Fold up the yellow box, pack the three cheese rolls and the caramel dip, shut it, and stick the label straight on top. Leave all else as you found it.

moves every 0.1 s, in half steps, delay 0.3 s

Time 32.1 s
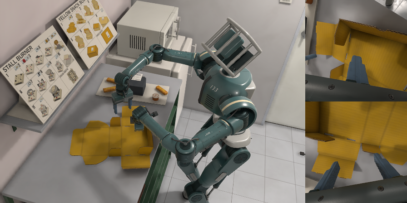C541 R470804582502600500411502455078e515742642 L492809558496586551507551414000e546761474

R472572490500524500500 L503530520
R479568494500508500500
R490540498
R496516501 L501500498
hold
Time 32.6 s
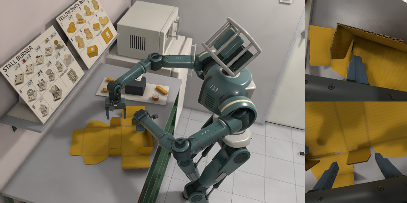C541 R462816578504600500400504492083e514749629 L493822568496585552507553415000e544768482

hold
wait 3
L500502500
hold
hold
L500500500
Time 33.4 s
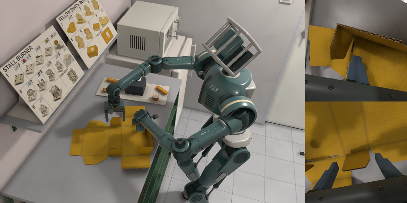C541 R461820578504600500400504492083e514752627 L494822568496585552507553415000e544769482

hold
R502508501 L500512500
R504522499 L497536501
R504526499 L497552503
R503516499 L497550503
R504504499 L497534501
R513502500 L496530501500500500500
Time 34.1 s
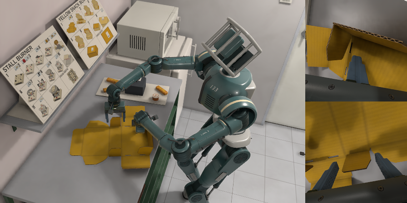C541 R461821578504600500400504492083e514753627 L493825568496585552507553415000e544770482

R514498503
R515486501501500496500
R521474501500500494500
R530468500501500492500
R542468503500500489500e500472523 Le499510508
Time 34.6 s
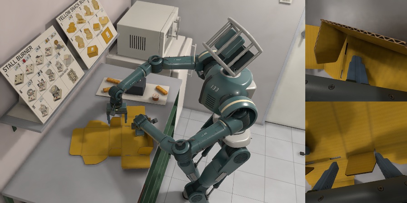C541 R463823578503600500400503492084e514753629 L493829568496584554507554416000e544773483

R552474502500498487500
R560482505501498485500
R564490504503498486500
R562500506503500486500
R556510504500500487500
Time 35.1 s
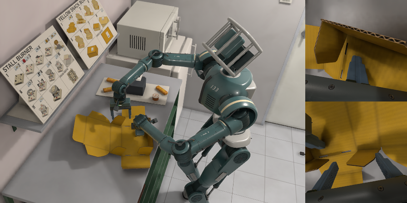C541 R470814578506600500400506492085e514747635 L493829568496584554507554416000e544773483

R549514505500500489500
R541516504502498490500
R529518502501500498495
R513522500500500513500
R497522501498500516484
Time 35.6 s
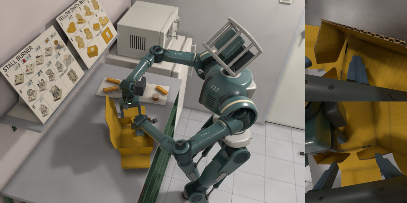C541 R485812579512599501401512492084e515745643 L493829568496584554507554416000e544773483

R491522501500500511500
R489524500500500506487
R487524502500498506500
R487520502
hold
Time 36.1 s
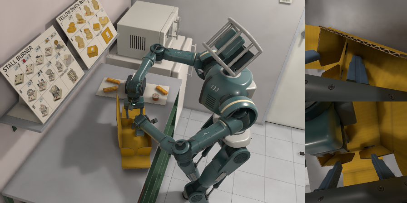C541 R487813579503600500400503492066e516744646 L493829568496584554507554416000e544773483

R491520501501500498500
hold
hold
L498506493
L499484478
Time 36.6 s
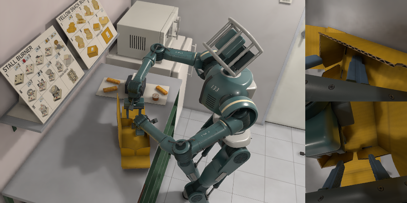C541 R486814579499600500400499492056e516744646 L493829568495584554506554416000e544773483

L501464449
L499448427
L493444408497498503500
L488446400493498508500
L482446398488496515500
